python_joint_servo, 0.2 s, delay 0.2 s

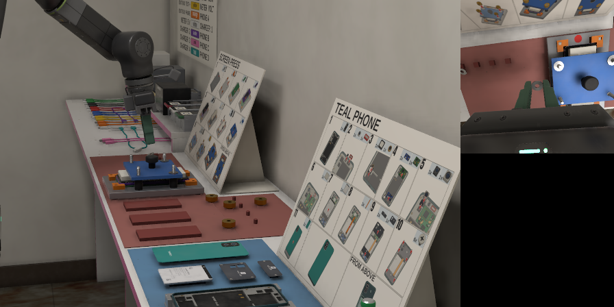R joints -26 32 94 -5 47 33, 528 143 99, 16 0 -99, -5 -100 -1, 21. Torso joints 354. Base. Camera 206 -1673 498, 27 93 -23, 96 -28 1
arm.servo_j([-0.462, 0.552, 1.638, -0.095, 0.813, 0.568])
arm.gripper.move(0.021)
torso.move(0.354)
base.move(0.000, 0.000, 0.000)

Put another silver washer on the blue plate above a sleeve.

arm.servo_j([-0.258, 0.506, 1.661, -0.001, 0.972, 0.312])
arm.gripper.move(0.000)
